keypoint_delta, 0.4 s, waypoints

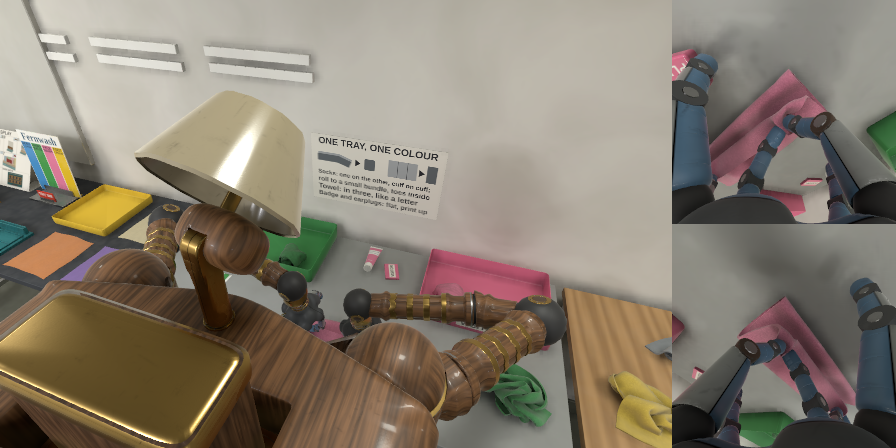R 84 1039 766, 10 96 28, -98 5 20, 1, tips 0 -10 179, 116 0 177, 0 10 179, -116 0 177. L -94 1041 834, 10 96 27, -95 2 30, 1, tips 0 11 178, 116 0 177, 1 -10 176, -115 0 177. Base. Camera 1908, 0 60 80, 100 1 0

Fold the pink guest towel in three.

R503499498493502499502501497t500500496i514500492m500496494r485500492 L497499501504501495495501498t500502497i514500492m499500497r485500492 B500500500
